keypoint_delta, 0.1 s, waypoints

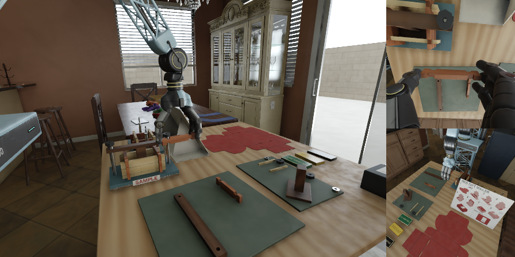R -67 242 725, 1 100 1, 91 -1 42, 136, tips 0 -80 176, 30 67 179, 0 79 177, -30 68 179. Base. Camera 439, -1 29 96, 100 4 0

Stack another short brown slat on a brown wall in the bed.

R391470602512498501484502491t500507501i500500500m500489502r500500500 B500500500
